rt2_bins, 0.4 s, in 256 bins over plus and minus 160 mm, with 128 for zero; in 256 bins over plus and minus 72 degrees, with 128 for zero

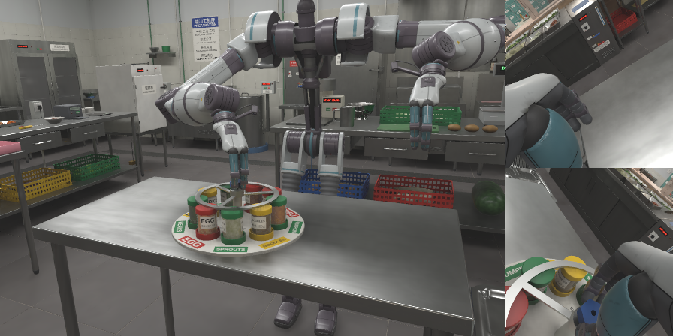R 719 -21 134, 1 1 -100, 84 54 1, 28, tips 21 35 152, 31 82 154, 6 85 153. L 578 440 249, 0 0 -100, -100 0 0, 75, tips 21 -11 153, 30 -105 155, 6 -106 155. Base. Camera 1666 422 445, -89 -37 -25, -38 92 -3

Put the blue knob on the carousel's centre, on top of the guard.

0 128 128 128 128 129 54 226 128 128 128 128 128 128 128 128 128 128 128 128 128 128 128 94 128 128 128 128 128 128 128 128 128 128 128 128
